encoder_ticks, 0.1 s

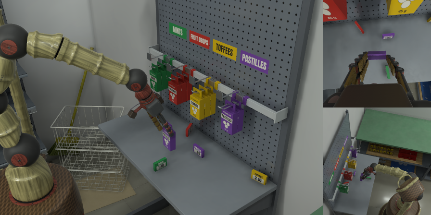R joints -13 -14 35 100 15 36 -31, 558 163 146, 35 23 -91, 54 -84 -1, 57. Torso joints 16. Base. Camera 604 -994 924, -4 86 -51, 100 3 -4
1904,1887,2447,3189,2219,2459,1701,57,16,0,0,2048

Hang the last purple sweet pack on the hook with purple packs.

1948,1909,2419,3143,2230,2524,1657,55,16,0,0,2048
